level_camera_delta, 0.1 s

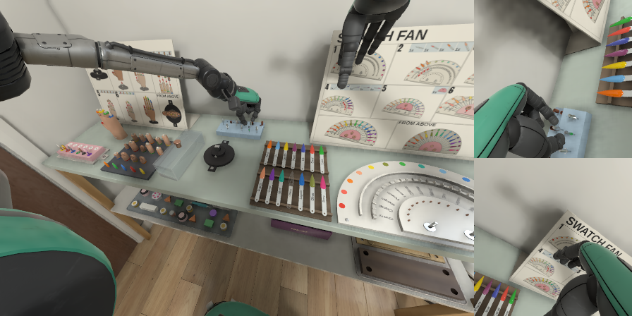R 201 147 371, 0 100 0, 41 0 91, 96, tips 15 -12 123, 21 106 124, 4 106 125, -13 107 122, -28 104 102. L 8 333 500, -1 98 20, -88 8 -47, 6, tips 14 -32 124, 15 -62 126, 6 -44 74, -10 -40 66, -22 -39 59. Camera 403, -7 71 70, 100 10 0

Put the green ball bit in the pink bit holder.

R500500500500500500500 L500501501500500500501t500500500i500500500m500500499r500500499l500500499
